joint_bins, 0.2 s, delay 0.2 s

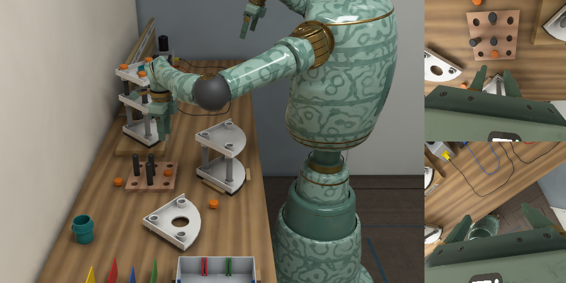R joints 62 61 -36 126 133 -142 107, 419 -309 338, 27 0 -96, 0 -100 1, 110. L joints 75 59 -80 99 111 -102 78, 463 336 171, -1 -1 -100, 12 -99 1, 37. Torso joints 389. Base. Camera -206 1451 850, 36 -80 -48, -91 -40 -2

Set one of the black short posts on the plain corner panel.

128 128 128 128 128 128 128 255 128 108 130 83 125 132 121 86 128 128 128 128
